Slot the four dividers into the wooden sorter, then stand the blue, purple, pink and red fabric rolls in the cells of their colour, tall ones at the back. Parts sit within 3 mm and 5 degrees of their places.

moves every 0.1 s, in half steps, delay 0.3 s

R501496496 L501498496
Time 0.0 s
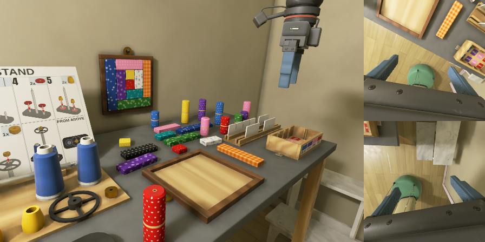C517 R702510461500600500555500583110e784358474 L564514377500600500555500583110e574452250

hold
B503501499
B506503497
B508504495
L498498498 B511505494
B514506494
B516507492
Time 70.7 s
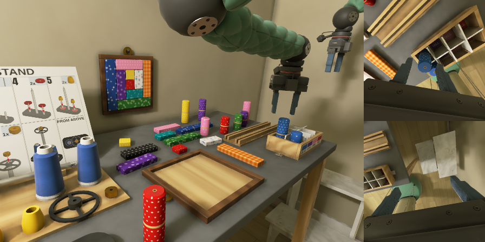C517 R668510493500600500576500565110e750358483 L591543438500600500598500483052e506474348

L475512596502508500500
L475512598502508502500
L475512598502508502500
L477512597502508500500
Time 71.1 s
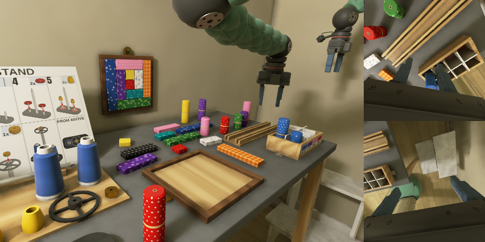C517 R668510494500600500576500565110e750358483 L585545462501600500597499476052e512471360

L475512598502508500500e557492571
L478516591500506502500
L483518569500504502500
L490518539502504500500
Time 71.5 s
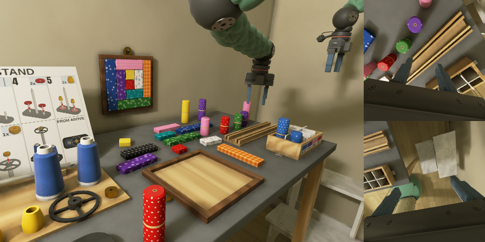C517 R668510493500600500576500565110e750358483 L581548482501600500596499471052e522470374

L493510516
hold
hold
hold
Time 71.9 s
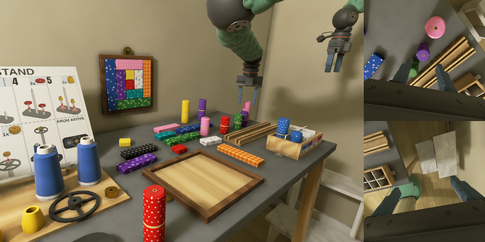C517 R668510494500600500576500565110e750358483 L577552496501600499595499468052e529470381

L502512498
L502526500
L502538498
L502540498
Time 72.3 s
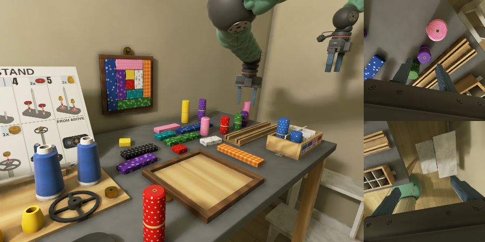C517 R668510493500600500576500565110e750358483 L577553496500600500595500468052e529470381

L499534496
L499524496e524510515
L499510496
hold
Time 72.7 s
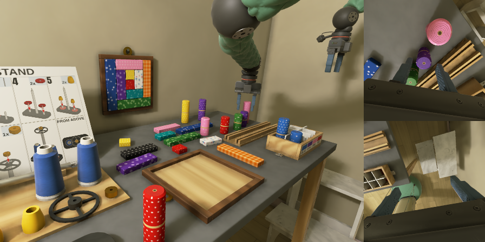C517 R668510493500600500576500565110e750358483 L578561496500600500595500468052e532475381

hold
L500498498500500502474
hold
L501496496500500500500
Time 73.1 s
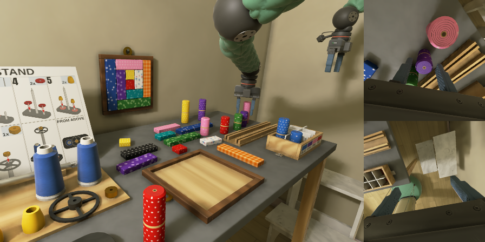C517 R668510493500600500576500565110e750358483 L578564496500600500595500468052e532475381

L499496496
hold
hold
L501486496
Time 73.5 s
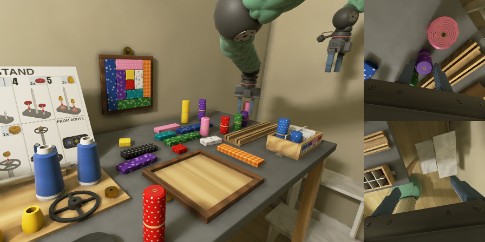C517 R668510493500600500576500565110e750358483 L578564496500600500595500468035e533475381

L501468496
L504442489500502500500
L511418477500504500500
L521412456500506500500e469468491
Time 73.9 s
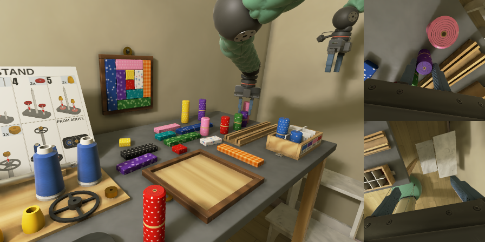C517 R668510493500600500576500565110e750358483 L578562496500600500595500468035e532474381

L531424436500508498500e465474481
L538444422500512498500e468488475
L543462410500514500500e473500471
L546480405498514500500e477506470
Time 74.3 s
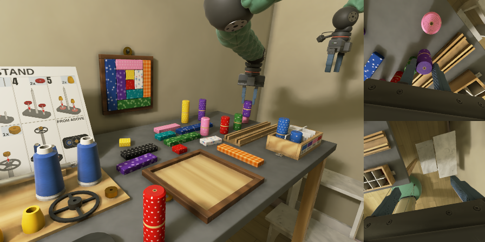C517 R668510493500600500576500565110e750358483 L581546489499600501594501465035e522467376

L548490405498514498500e481508471
L550496403498514498500e483512471
L548496403500514500500e486512473
L549496401500514500500e488512474
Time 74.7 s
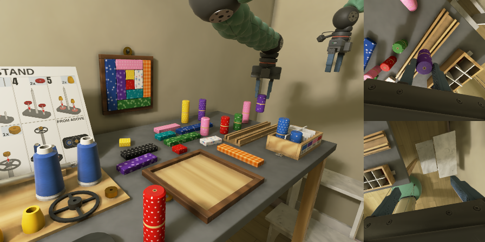C517 R668510493500600500576500565110e750358483 L590539470500600501589501455035e515467368

L548496403498514500500e491512477
L549502401498514498500e493516477
L546506404500514498500e495516479
L539512419500512500500
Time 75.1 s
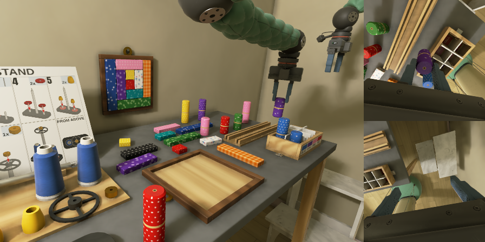C517 R668510493500600500576500565110e750358483 L600539449500600501584501446035e511469361

L525518447498508500500
L512518471
L504508489
hold
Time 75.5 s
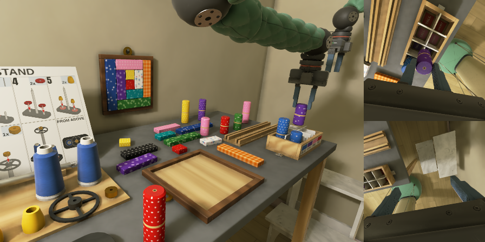C517 R668510493500600500576500565110e750358483 L610541431500600501579501438035e509472356

hold
hold
L501512496
L501528496
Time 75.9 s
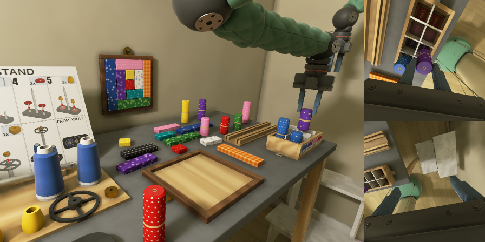C517 R668510493500600500576500565110e750358483 L611543429500600500578500438035e510473355

L499548496
L500560498502500500500
L502560498
L500548498
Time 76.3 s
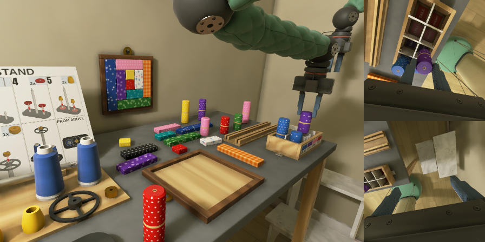C517 R668510493500600500576500565110e750358483 L611548429500600500578500438035e511476354

L500528498
L499516496500502500517
L499506496
hold
